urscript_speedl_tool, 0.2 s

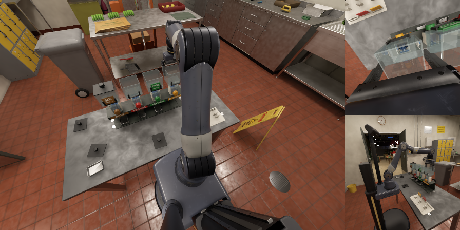R 5 446 624, -1 100 0, -91 -1 -41, 108. Base. Head -24 56. Camera 751, 0 83 56, 100 0 0

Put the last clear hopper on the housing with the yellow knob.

speedl(in_tool([0.000, 0.000, 0.000, 0.00, 0.00, 0.00]), a=5)
rq_move(0)
set_base([0.000, 0.000, 0.00])
set_head([0.00, 0.00])
